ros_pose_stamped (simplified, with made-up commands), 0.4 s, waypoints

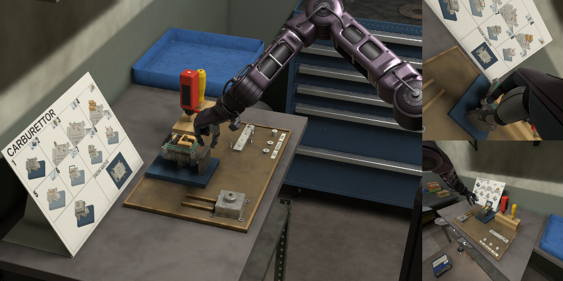R 108 -646 1056, -18 -4 -98, 14 -99 1, 6, tips 13 26 106, 14 52 107, 6 36 58, -8 34 52, -17 33 47. Base. Camera 1494 -35 2002, -78 -34 -53, -40 91 1
pose: {position: {x: 0.1078, y: -0.6459, z: 1.0564}, orientation: {x: 0.993, y: 0.069, z: -0.091, w: 0.013}}
gripper: {position: 0.0060}
thumb: {thumb_x: 0.0134, thumb_y: 0.0258, thumb_z: 0.1061}
index: {index_x: 0.0137, index_y: 0.0524, index_z: 0.1067}
middle: {middle_x: 0.0056, middle_y: 0.0363, middle_z: 0.0582}
ring: {ring_x: -0.0081, ring_y: 0.0337, ring_z: 0.0523}
little: {little_x: -0.0173, little_y: 0.0326, little_z: 0.0474}
base: {forward: 0.0000, left: 0.0000, turn_left: 0.000}

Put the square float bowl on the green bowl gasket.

pose: {position: {x: 0.1590, y: -0.5584, z: 0.9799}, orientation: {x: 0.981, y: 0.089, z: -0.173, w: 0.015}}
gripper: {position: 0.0522}
thumb: {thumb_x: 0.0124, thumb_y: -0.0052, thumb_z: 0.1051}
index: {index_x: 0.0127, index_y: 0.0834, index_z: 0.1057}
middle: {middle_x: 0.0056, middle_y: 0.0364, middle_z: 0.0622}
ring: {ring_x: -0.0081, ring_y: 0.0337, ring_z: 0.0551}
little: {little_x: -0.0177, little_y: 0.0326, little_z: 0.0500}
base: {forward: 0.0000, left: -0.0001, turn_left: 0.000}
